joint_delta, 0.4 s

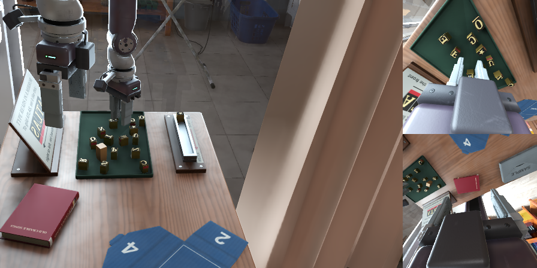R joints -30 16 18 115 0 31 30, 349 -23 1088, 0 0 -100, 0 -100 0, 94. L joints 31 53 32 95 -1 0 29, 340 358 840, 0 0 -100, 86 -51 0, 30. Torso joints 837. Base. Camera 619 -662 1485, -5 84 -54, 99 13 12

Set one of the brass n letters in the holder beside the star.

R500495511493500501500500 L500490527602512382324501
